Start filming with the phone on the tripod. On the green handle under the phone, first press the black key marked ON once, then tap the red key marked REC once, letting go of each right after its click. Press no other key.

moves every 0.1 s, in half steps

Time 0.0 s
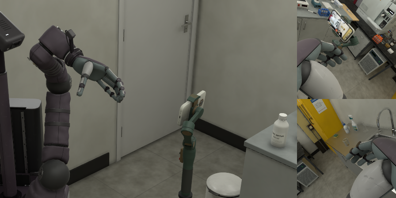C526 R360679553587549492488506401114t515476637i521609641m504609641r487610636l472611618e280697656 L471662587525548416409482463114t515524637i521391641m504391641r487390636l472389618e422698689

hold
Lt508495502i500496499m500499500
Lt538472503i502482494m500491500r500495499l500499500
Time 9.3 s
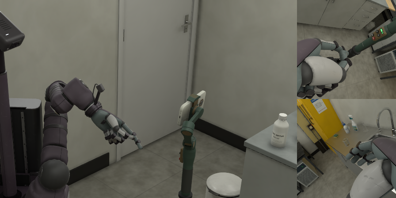C526 R360679553587549492488506401114t515476637i521609641m504609641r487610636l472611618e280697656 L486715603533542415427455449000t535411606i529383640m505468567r491471561l479470556e416723713

hold
hold
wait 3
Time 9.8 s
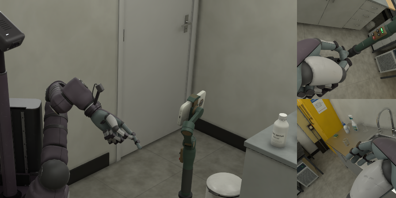C526 R360679553587549492488506401114t515476637i521609641m504609641r487610636l472611618e280697656 L486715603532542415427455450000t535411606i530383640m505468567r491471561l479470556e416723713

hold
hold
hold
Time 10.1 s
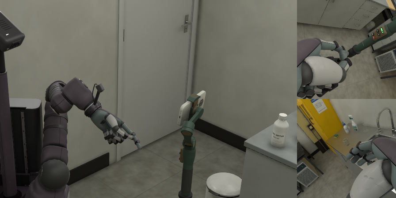C526 R360679553587549492488506401114t515476637i521609641m504609641r487610636l472611618e280697656 L486715603532542415427455450000t535411606i530383640m505468567r491471561l479470556e416723713

hold
hold
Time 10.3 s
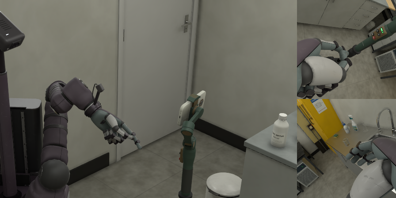C526 R360679553587549492488506401114t515476637i521609641m504609641r487610636l472611618e280697656 L486715603532542415427455450000t535411606i530383640m505468567r491471561l479470556e416723713

hold
hold
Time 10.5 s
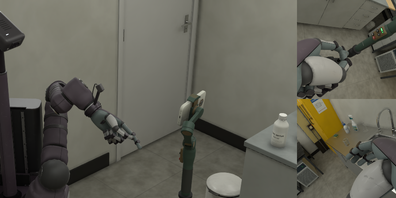C526 R360679553587549492488506401114t515476637i521609641m504609641r487610636l472611618e280697656 L486715603532542415427455450000t535411606i530383640m505468567r491471561l479470556e416723713

hold
hold
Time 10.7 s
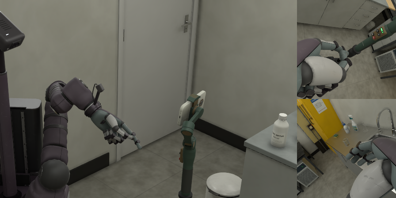C526 R360679553587549492488506401114t515476637i521609641m504609641r487610636l472611618e280697656 L486715603532542415427455450000t535411606i530383640m505468567r491471561l479470556e416723713

done
